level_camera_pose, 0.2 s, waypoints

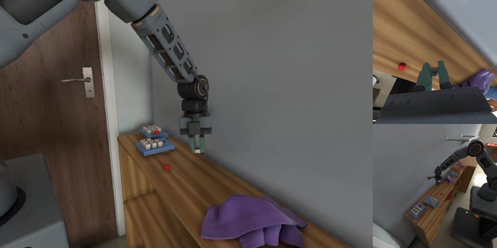R 42 236 554, 11 99 -2, 98 -11 -17, 17. Base. Camera 318, 1 28 96, 100 -2 0
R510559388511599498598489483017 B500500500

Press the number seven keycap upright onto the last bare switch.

R500558400514599495592485463000
